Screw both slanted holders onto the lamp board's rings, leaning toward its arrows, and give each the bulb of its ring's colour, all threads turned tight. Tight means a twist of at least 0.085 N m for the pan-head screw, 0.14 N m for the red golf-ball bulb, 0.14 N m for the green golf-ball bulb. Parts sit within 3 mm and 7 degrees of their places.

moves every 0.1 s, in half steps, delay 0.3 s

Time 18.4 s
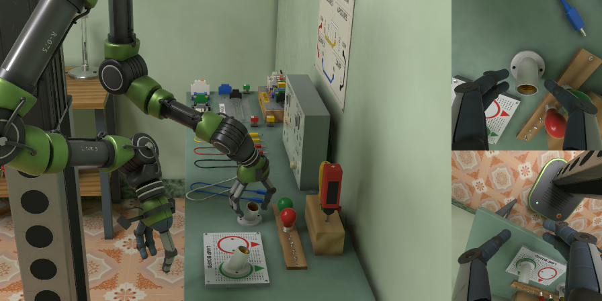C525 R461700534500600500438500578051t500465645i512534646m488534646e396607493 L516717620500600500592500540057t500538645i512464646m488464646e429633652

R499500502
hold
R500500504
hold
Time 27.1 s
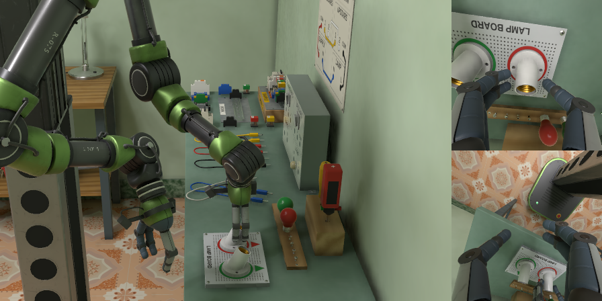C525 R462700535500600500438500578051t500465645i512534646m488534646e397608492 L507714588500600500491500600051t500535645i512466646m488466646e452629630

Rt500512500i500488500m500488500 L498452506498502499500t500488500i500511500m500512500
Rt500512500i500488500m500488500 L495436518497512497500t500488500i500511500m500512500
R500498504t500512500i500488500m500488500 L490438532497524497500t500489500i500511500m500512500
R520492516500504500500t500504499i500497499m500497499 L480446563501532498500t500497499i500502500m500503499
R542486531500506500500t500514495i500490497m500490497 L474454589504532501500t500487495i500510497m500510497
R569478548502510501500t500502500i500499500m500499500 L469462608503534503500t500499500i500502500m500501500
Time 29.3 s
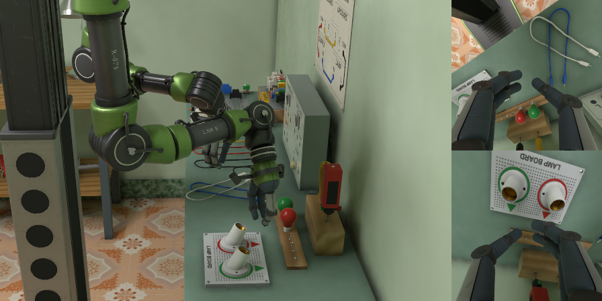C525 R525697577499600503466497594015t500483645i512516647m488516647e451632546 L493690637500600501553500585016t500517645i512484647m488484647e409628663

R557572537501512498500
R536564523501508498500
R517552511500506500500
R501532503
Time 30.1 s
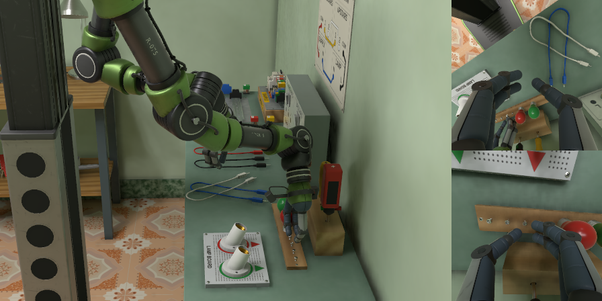C525 R543718589498600504477496597015t500483645i512516647m488516647e474624561 L493690637500600501553500585016t500517645i512484647m488484647e409628664

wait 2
R497498497
L497500497
hold
R499498497
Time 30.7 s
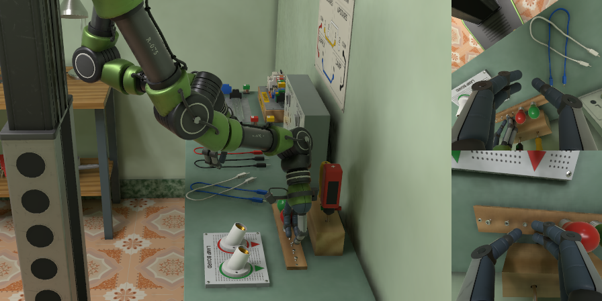C525 R543718589499600504477496597015t500483645i512516647m488516647e474624561 L493690637500600501553500585016t500517645i512484647m488484647e409628664

hold
hold
R498508499501500498500 L498498499
R498516499
R496520499
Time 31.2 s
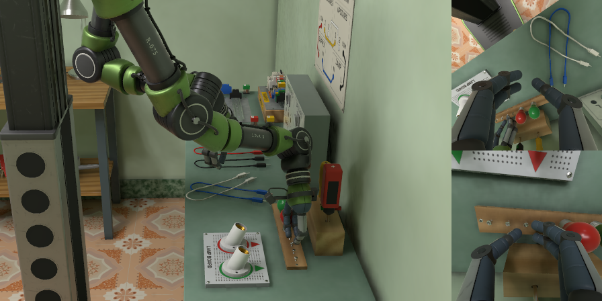C525 R543718588498600504477496597015t500483645i512516647m488516647e474624561 L493690637500600501553500585016t500517645i512484647m488484647e409628664

R496516499
R496512499
R498506499
hold
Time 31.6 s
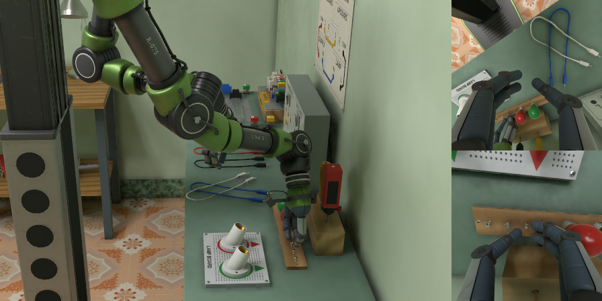C525 R543721588499600504477496597015t500483645i512516647m488516647e475624562 L493690637500600501553500585016t500517645i512484647m488484647e409628664

hold
Rt500499501
hold
hold
Rt500504500i500495500m500495500
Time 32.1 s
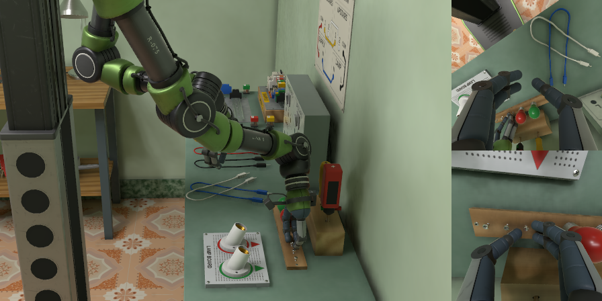C525 R543722588499600504477496597015t500484645i512516647m488516647e476623562 L493690637500600501553500585016t500517645i512484647m488484647e409628664

R499500497t500505500
Ri500494500m500495500
Rt500505500i500494500m500495500
Rt500505500i500494500m500495500
Rt500499500i500499500m500494500
Rt500501500i500497499m500499500
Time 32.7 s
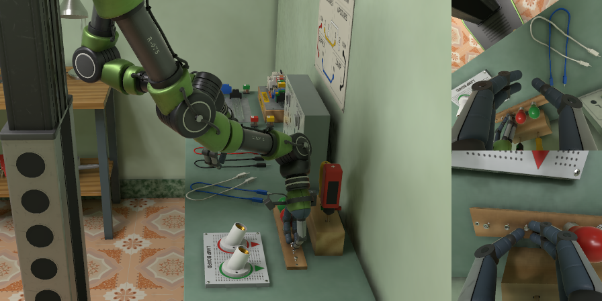C525 R543722588499600504477496597004t500488645i512510647m488511647e476624562 L493690637500600501553500585016t500517645i512484647m488484647e409628664

R496500499t500501499
hold
hold
hold
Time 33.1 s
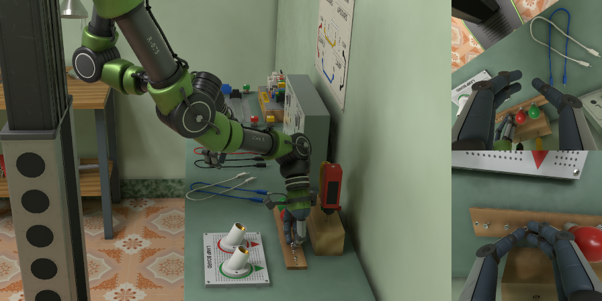C525 R543722588499600504477496597002t500489646i512509648m488507647e476624562 L493690637500600501553500585016t500517645i512484647m488484647e409628664

hold
hold
hold
hold
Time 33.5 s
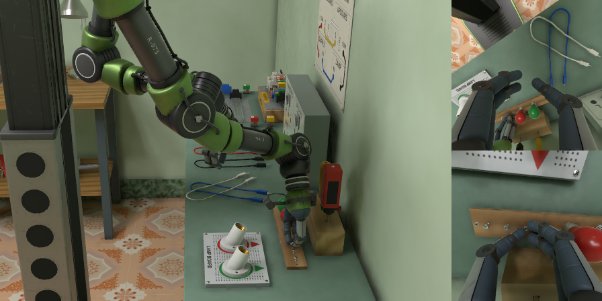C525 R543722588499600504477496597002t500489645i512509647m488508647e475624562 L493690637500600501553500585016t500517645i512484647m488484647e409628664

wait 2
R498498499
hold
R498494499
R498490499
R498486499
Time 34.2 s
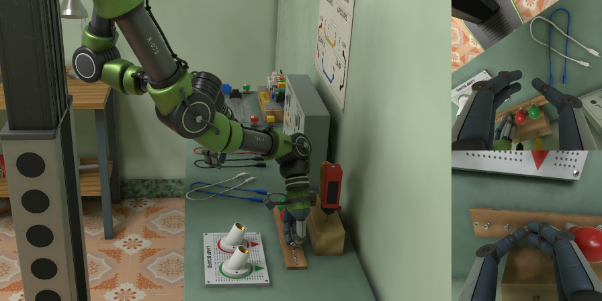C525 R543722588499600504477496597002t500489645i512509647m488508647e475624562 L493690637500600501553500585016t500517645i512484647m488484647e409628664

R498482499
R498478499
R499474497
R499472497
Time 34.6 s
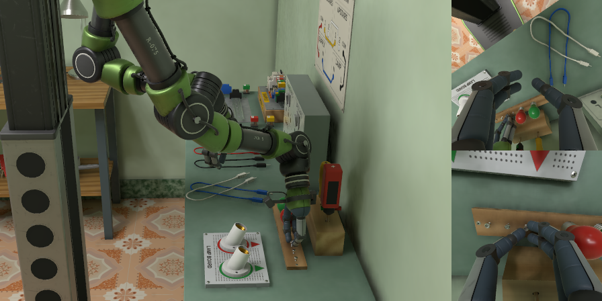C525 R542720588499600504477496597002t500489645i512509647m488508647e474624561 L493690637500600501553500585016t500517645i512484647m488484647e409628664

R499480497
hold
hold
hold
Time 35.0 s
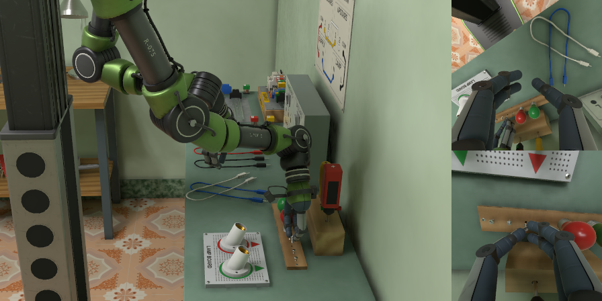C525 R542715588499600504477496597002t500489645i512509647m488508647e472625559 L493690637500600501553500585016t500517645i512484647m488484647e409628664

Rt500501500m500501500
Ri500498499
Rm500502501
Rm500502501
hold
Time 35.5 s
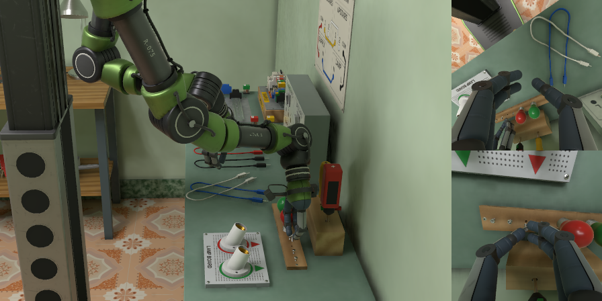C525 R543715588499600504477496597002t500489645i512509647m488508647e472626559 L493690637500600501553500585016t500517645i512484647m488484647e409628664

Rm500502501
Ri500499500
Rm500502501
Rm500502501
hold
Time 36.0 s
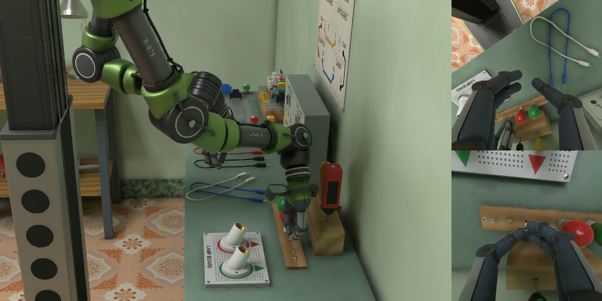C525 R543715588499600504477496597004t500489646i512509647m488511648e472626559 L493690637500600501553500585016t500517645i512484647m488484647e409628664

R498498499
hold
hold
R488474498502490501500m500523504
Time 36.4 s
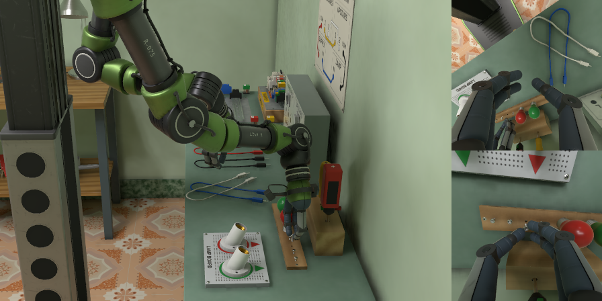C525 R543715588499600504477496597005t500489646i512510648m488512649e472625559 L493690637500600501553500585016t500517645i512484647m488484647e409628664

R476448495502478501500
R463424490503468499500m500523503
R449416487503460499500m500524500
R427426483502456501500m500524498
R407446479502454501500m500524497
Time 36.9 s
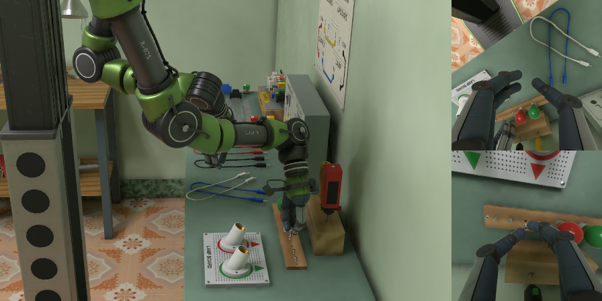C525 R540708588499600505467495594015t500489646i512510648m488534653e465628555 L493690637500600501553500585016t500517645i512484647m488484647e409628664

R390474475502454501500
R380496471502456501500
R386522473502456501500
R404544478502456501500
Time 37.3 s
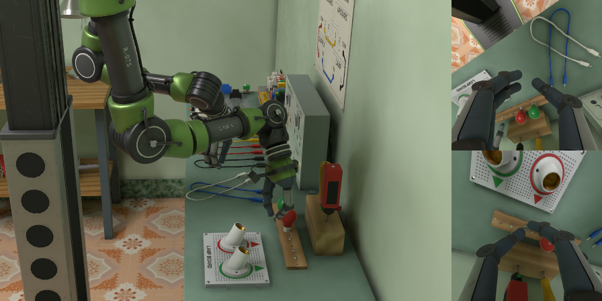C525 R526698584497600506444494582029t500489646i512510648m488561651e448633544 L493690637500600501553500585016t500517645i512484647m488484647e409628664

R428562487504460501500
R452570496504468501500
R473564504502480501500
R488552508
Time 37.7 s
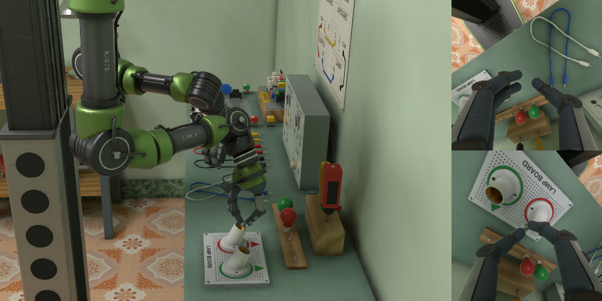C525 R508704580496600506424493565030t500489646i512510648m488564651e434632533 L493690637500600501553500585016t500517645i512484647m488484647e409628663

R495530507
R499514504
hold
hold
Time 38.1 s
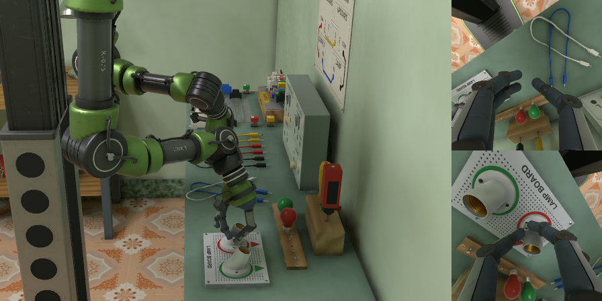C525 R505714581495600506419492558030t500489646i512510648m488564651e433632532 L493690637500600501553500585016t500517645i512484647m488484647e409628664

hold
R499500502
R499502502
R499504504
R499506502
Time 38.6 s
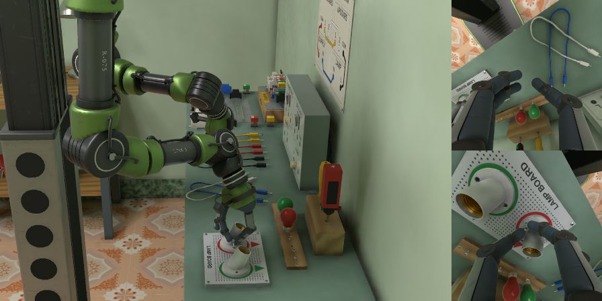C525 R505714582495600506419492558030t500489646i512510648m488564651e433632532 L493690637500600501553500585016t500517645i512484647m488484647e409628664

R499504502501500498500
hold
hold
hold
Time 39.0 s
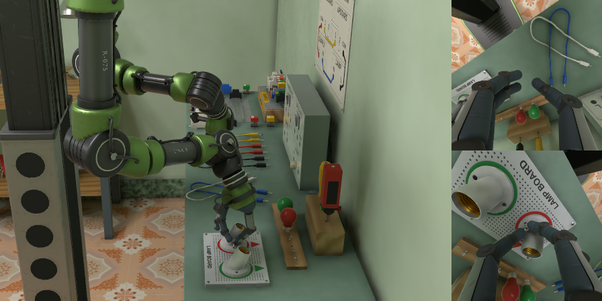C525 R505715582495600506419492558030t500489646i512510648m488564651e434632532 L493690637500600501553500585016t500517645i512484647m488484647e409628664

R498500499
R498502499
R498506499
R498506499
R498506499
R498506499
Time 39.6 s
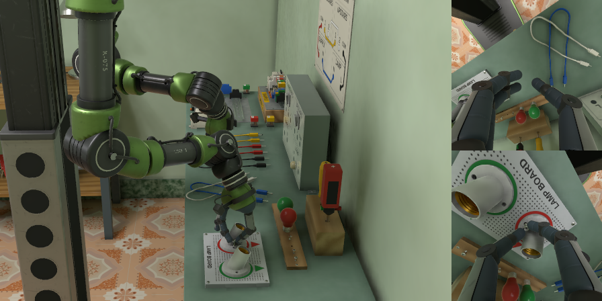C525 R505715582495600506419493558030t500489646i512510648m488564651e434632532 L493690637500600501553500585016t500517645i512484647m488484647e409628664

R498508499
R498508499
hold
hold
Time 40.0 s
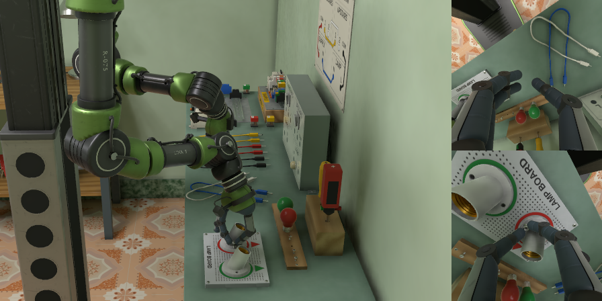C525 R505717582495600506419493558030t500489646i512510648m488564651e434632532 L493690637500600501553500585016t500517645i512484647m488484647e409628664

hold
hold
Rt500489500i500499500m500510496
Rt500486499i500499500
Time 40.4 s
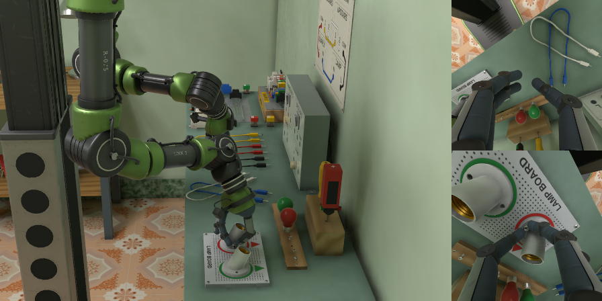C525 R505718582495600506419493558030t500489646i512510648m488564651e434632532 L493690637500600501553500585016t500517645i512484647m488484647e409628664

Rt500487498i500501500
Rt500492499i500501500
Rt500499501
Rt500502501
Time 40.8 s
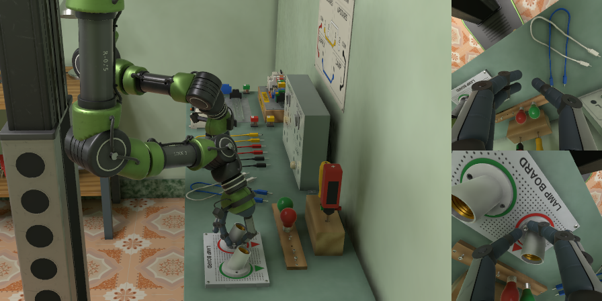C525 R505718582495600506419493558044t500479645i512509648m488572648e434632532 L493690637500600501553500585016t500517645i512484647m488484647e409628664

Rt500503501
hold
hold
hold
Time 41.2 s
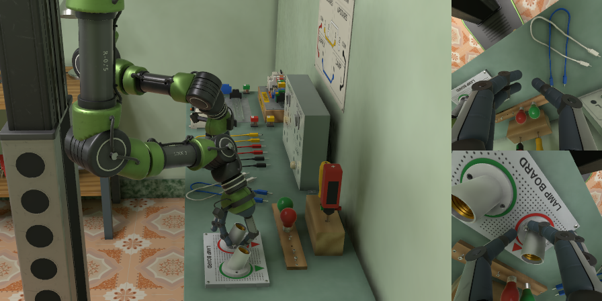C525 R505718582495600506419493558047t500477645i512510648m488573647e434632532 L493690637500600501553500585016t500517645i512484647m488484647e409628664

R500474496t500504500i500506499m500496500
R503446493t500505500m500488500
R518416492498502499500t500505500
R539406494m500490499
R570418497497504501500m500490500
R597440499497504501500m500489500
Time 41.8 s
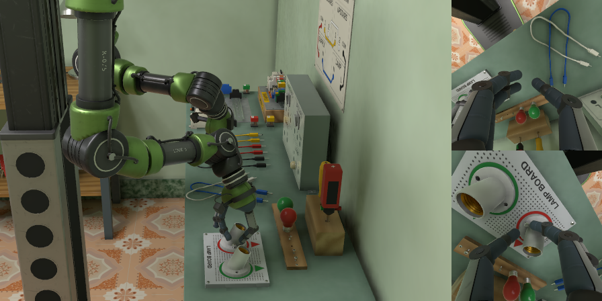C525 R506710581496600506419493558040t500482646i512515647m488563647e432632531 L493690637500600501553500585016t500517645i512484647m488484647e409628664

R615468502496504499500m500488500
R621494502496504499500m500489500
R613528501m500489500
R600556502498504499500m500488500
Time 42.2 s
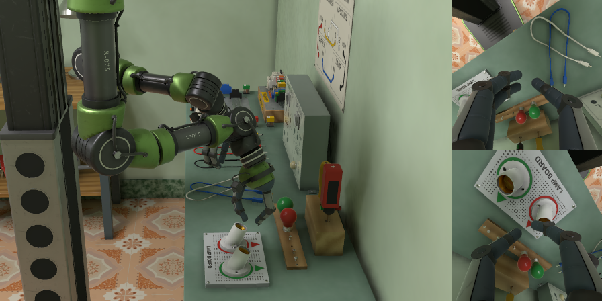C525 R521699581495600505420493560033t500483645i512516647m488551647e440633538 L493690637500600501553500585016t500517645i512484647m488484647e409628664

R575576501497504497500m500488500
R551582501m500488500
R526572499m500488500
R511558500m500488500
